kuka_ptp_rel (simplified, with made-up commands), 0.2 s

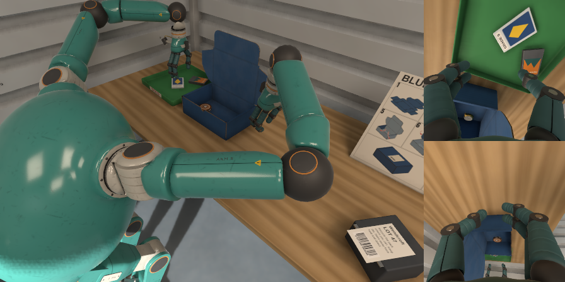R joints 119 90 -62 109 110 -89 -125, 509 -245 937, 14 22 -97, -99 9 -12, 26, tips 0 -22 146, 12 21 147, -12 21 146. L joints 147 74 -106 87 -65 87 56, 572 260 910, 0 0 -100, 95 30 0, 84, tips 0 51 145, 12 -50 147, -12 -50 147. Torso joints 305. Base. Camera -54 -616 1424, 51 56 -65, 74 -68 0

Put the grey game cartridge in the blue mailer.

R: PTP_REL {A1 0.13, A2 0.04, A3 0.07, A4 0.17, A5 0.04, A6 -0.09, A7 0.18}
R: GRIP(25.3)
L: PTP_REL {A1 -3.12, A2 -5.57, A3 -0.35, A4 -12.97, A5 0.92, A6 0.47, A7 -4.20}
L: GRIP(84.8)
